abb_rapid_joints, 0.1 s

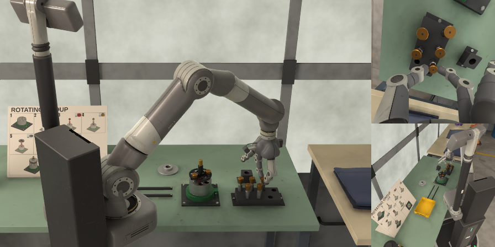R joints 16 38 7 88 -22 64 -93, 661 -118 94, 0 0 -100, 38 92 0, 19, tips 0 -22 177, 30 125 157, 0 20 179, -30 124 157. Torso joints 760. Camera -634 -1078 1088, 61 66 -44, 74 -67 1
MoveAbsJ [16.0,38.1,6.8,87.6,-22.3,64.0,-92.7], vmax, fine, tool0;
g_MoveTo 18.8;
Set_thumb [0.0,-22.4,176.5];
Set_index [30.3,124.8,156.9];
Set_middle [0.0,19.7,178.8];
Set_ring [-30.3,124.1,157.5];
Set_torso [760.0];

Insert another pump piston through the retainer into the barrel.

MoveAbsJ [16.0,37.8,6.8,87.5,-22.4,64.4,-92.8], vmax, fine, tool0;
g_MoveTo 1.7;
Set_thumb [0.0,-6.3,169.4];
Set_index [30.3,117.0,163.7];
Set_middle [0.0,-5.9,166.8];
Set_ring [-30.3,116.8,163.7];
